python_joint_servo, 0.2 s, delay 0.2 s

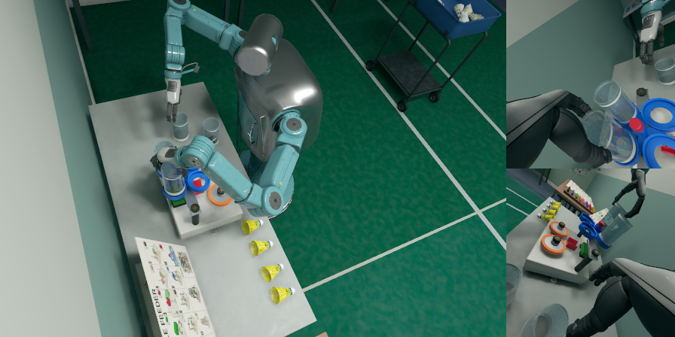R joints 117 52 -94 129 88 -54 19, 440 -99 221, 1 0 -100, 49 87 0, 85, tips 15 -3 124, 21 97 126, 4 97 125. L joints 99 51 -46 96 92 -93 1, 547 245 354, -1 -1 -100, -71 70 0, 65, tips 15 -5 125, 21 -86 126, 4 -86 125. Torso joints 190. Base. Camera 652 820 1330, -31 -43 -85, -91 39 13
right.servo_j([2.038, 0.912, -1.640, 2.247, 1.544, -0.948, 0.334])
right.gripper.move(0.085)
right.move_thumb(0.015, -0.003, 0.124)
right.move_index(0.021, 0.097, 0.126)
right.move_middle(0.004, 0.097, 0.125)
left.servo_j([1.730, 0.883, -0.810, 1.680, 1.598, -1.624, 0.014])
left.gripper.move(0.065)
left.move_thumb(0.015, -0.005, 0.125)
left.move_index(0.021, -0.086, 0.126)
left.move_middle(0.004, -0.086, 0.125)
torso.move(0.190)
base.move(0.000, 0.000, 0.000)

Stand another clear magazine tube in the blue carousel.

right.move_thumb(0.015, -0.004, 0.124)
left.servo_j([1.703, 0.898, -0.808, 1.704, 1.593, -1.605, 0.015])
left.gripper.move(0.051)
left.move_thumb(0.016, -0.018, 0.125)
left.move_index(0.021, -0.078, 0.126)
left.move_middle(0.004, -0.081, 0.125)
